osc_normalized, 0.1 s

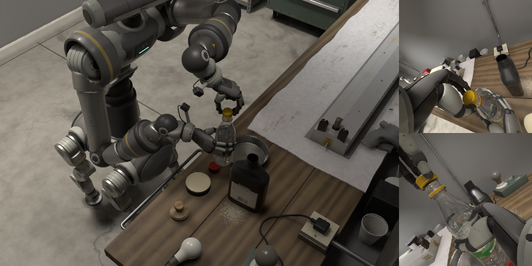R 658 -78 160, 49 85 -20, 87 -50 -2, 46, tips 12 13 104, 17 73 106, 3 71 105, -10 74 102, -23 80 90. L 654 -91 280, 0 0 -100, -79 -62 0, 26, tips 12 -18 105, 20 -57 105, 5 -56 105, -8 -35 49, -18 -34 45. Camera 1106 -824 1106, -41 54 -73, 79 61 1

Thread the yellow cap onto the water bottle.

[0.000, 0.000, 0.000, 0.000, 0.000, 0.000, 0.23, 0.008, -0.002, 0.001, 0.000, 0.000, 0.000, 0.000, 0.000, 0.000, 0.000, 0.000, 0.000, 0.000, 0.000, 0.000, 0.000, -0.001, -0.015, 0.000, 0.000, 0.000, 0.73, 0.003, -0.017, -0.004, -0.003, 0.013, -0.006, 0.000, 0.011, -0.005, 0.000, 0.000, 0.000, 0.000, 0.000, 0.000]
